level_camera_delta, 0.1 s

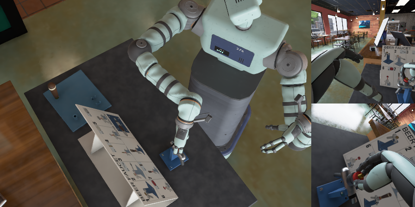R 115 1357 517, 0 100 0, -38 0 -92, 16, tips 12 24 104, 20 51 105, 5 53 105. L 393 1191 491, -77 62 11, 34 26 90, 81, tips 13 10 103, 18 -89 104, 3 -89 105. Base. Camera 1522, 1 89 46, 100 -2 0

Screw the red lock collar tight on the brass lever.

R500500500500540500485t504513496i499493498m500494497 L500500500 B500500500
